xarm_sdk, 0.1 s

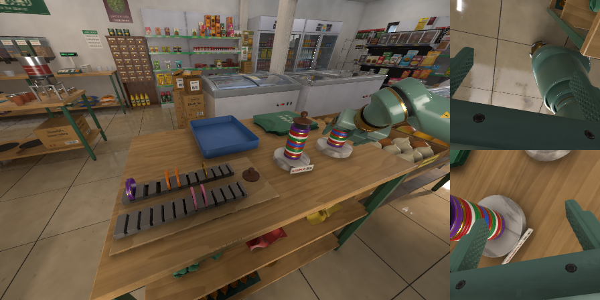R 506 -548 176, 55 -38 -74, -72 -67 -19, 87. L 433 378 230, -1 0 -100, 0 -100 0, 110. Base. Head -20 34. Camera 219 -30 420, 78 -28 -56, -34 -94 0
right.set_servo_cartesian([506.2, -547.7, 175.5, -165.7, -40.1, -56.2])
right.set_gripper_position(676)
left.set_servo_cartesian([432.7, 378.2, 229.9, 179.9, 0.5, 0.0])
left.set_gripper_position(850)
base.move(0.0, 0.0, 0.0)
head.move(-19.7, 33.9)

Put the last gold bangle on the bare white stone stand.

right.set_servo_cartesian([507.2, -492.8, 171.0, -165.0, -31.3, -60.0])
left.set_servo_cartesian([432.9, 378.3, 229.8, 179.9, 0.5, 0.0])
base.move(-0.2, 0.0, 0.0)
